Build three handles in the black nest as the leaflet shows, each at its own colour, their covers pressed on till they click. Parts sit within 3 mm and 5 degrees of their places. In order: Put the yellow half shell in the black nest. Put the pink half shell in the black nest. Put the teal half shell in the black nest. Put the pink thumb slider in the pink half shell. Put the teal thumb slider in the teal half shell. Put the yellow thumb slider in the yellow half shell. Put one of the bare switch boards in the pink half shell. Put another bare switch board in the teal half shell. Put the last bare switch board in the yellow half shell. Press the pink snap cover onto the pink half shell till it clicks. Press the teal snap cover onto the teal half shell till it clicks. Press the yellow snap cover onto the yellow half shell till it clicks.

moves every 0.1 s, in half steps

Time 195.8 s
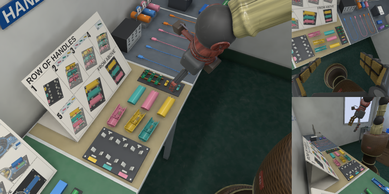C552 R532638382500591542571470564132e618517329

R502496500
R500498502500506502500
R498498502497516506460
R492500503494532511460
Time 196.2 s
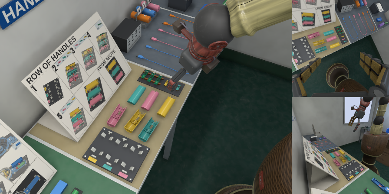C552 R532638382501591541576473558129e617517330

R483500506491548519460
R479502507491560521460
R477500505491566521460
R477502505491568521460
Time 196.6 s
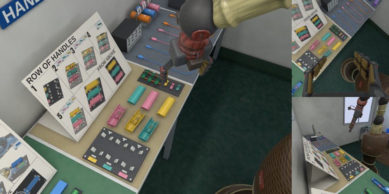C552 R527639383504594534597488521095e611519332

R477502505491568521460
R477502507491568519460
R475500507491568519465
R477504505492568517500
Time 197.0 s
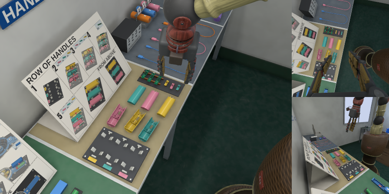C552 R521640384506596526596501473058e605521335

R477504505492570517500
R475504505490570515500
R473502506490570515500
R475502507492570513500
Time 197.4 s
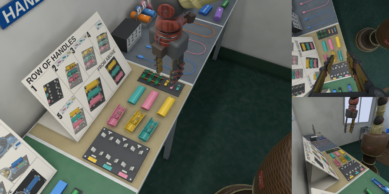C552 R516641385507599515570506429046e599524339

R475504507492570511500
R475504507490570511500
R473504506488570511500
R473504506489570509500
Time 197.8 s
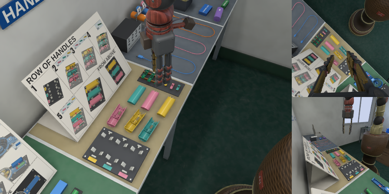C552 R510642386506600507533504406046e594527344

R473506506489570507500
R473506506489570505500
R471506506489570505500
R471506506488570502500
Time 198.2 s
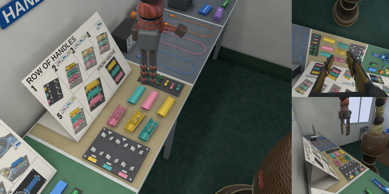C552 R503645387503600495477496403046e589531348

R473506506488572500500
R471506508488572500500
R469508506486570500500
R469510506484570498500
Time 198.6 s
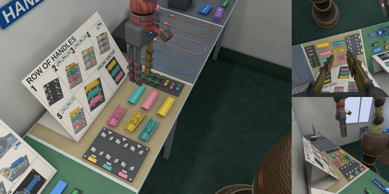C552 R497647389499599484433488427046e584535353

R469510508484570496500
R467512507482570496500
R465512507482568496500
R464514509481568493500
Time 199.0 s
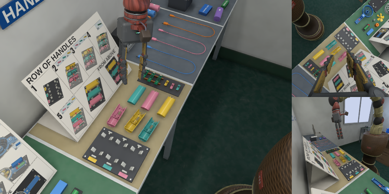C552 R489650391493596474406485470046e579541359

R464516509479568491500
R460520511479568491500
R456524512479568489500
R456528512479562489500
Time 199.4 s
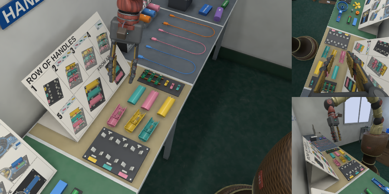C552 R481654393487593466401491513046e574548365

R456532512481552491500
R462532511485536494500
R472526510492522497500
R485516506498510500500
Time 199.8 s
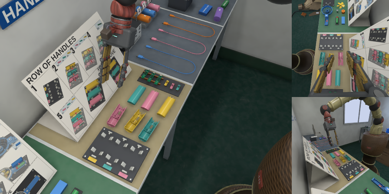C552 R473662397482590460409500541046e568557371

hold
hold
R502496498
hold
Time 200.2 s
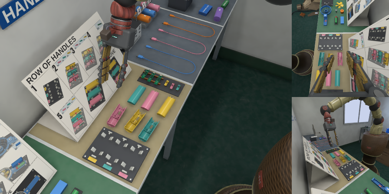C552 R472662397481590460409500542046e568558371

R500502498
R501510496e489526505
R503524496e491542505
R505538497e491556505
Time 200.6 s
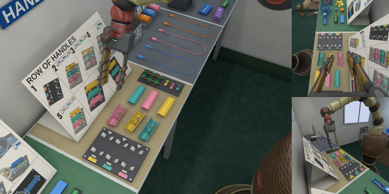C552 R472665397481590460409500542046e567561371

R502548498e489560505
R502550498e487560506
R502546498e489556505
R503536496500500500500e491554505
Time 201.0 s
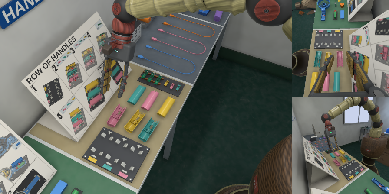C552 R472677397482590460409500542046e567570372

R503534496e492554503
R500536498e492554503
R500540498e489554505
R500536498e491550505
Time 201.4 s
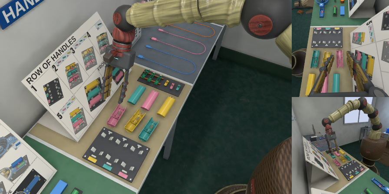C552 R472685397482590460409500542046e567579372

R503530496e492548503
R503532496e494548503
R503534496e492550503
R502536498e491550505
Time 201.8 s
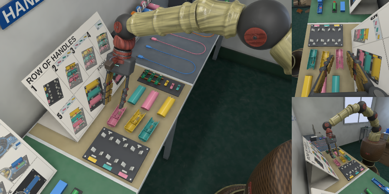C552 R472693396482590460409500542046e567587372

R502530498e492548503
R502524498e494544503
R502512498e494536501
hold
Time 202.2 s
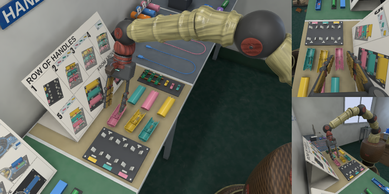C552 R472698397482590460409500542046e567593371

hold
hold
hold
hold
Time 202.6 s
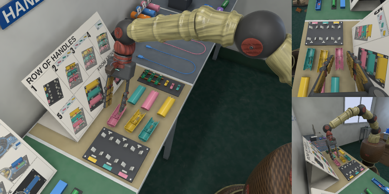C552 R472697397482590460409500542046e567594371

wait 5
R503494494
hold
R503494496
hold
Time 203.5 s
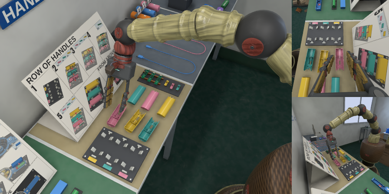C552 R473697396482590460409500542046e568593371

R502496498
hold
R505510495
R509526493500500502500
R509540493
